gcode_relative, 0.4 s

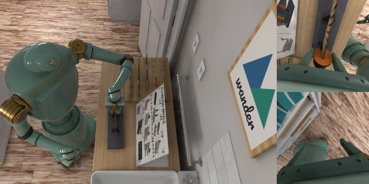R 320 -221 610, 0 0 -100, 0 -100 0, 110. L 426 131 908, -1 0 -100, -83 -56 1, 57. Base. Camera 842 -410 2200, -24 48 -85, 85 52 5

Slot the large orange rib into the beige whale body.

T2 G91 G1 X-0.6 Y-0.4 Z-15.0 A0.0 B0.0 C0.0 S49.2
